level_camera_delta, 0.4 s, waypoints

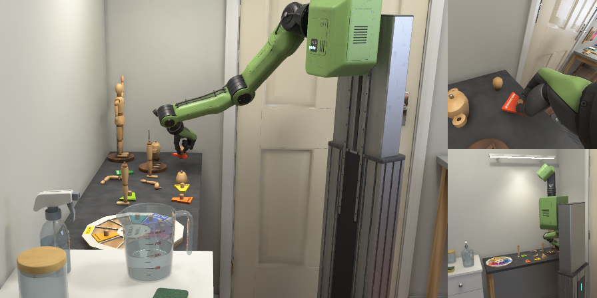R -154 587 2126, -17 93 33, 81 -6 58, 1, tips 15 35 124, 16 59 125, 7 44 66, -10 41 58. Base. Camera 651, 1 26 97, 100 -2 0

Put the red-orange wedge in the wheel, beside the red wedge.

R490485475494472502499t501512496i502488496m500501497r500501499 B500500500
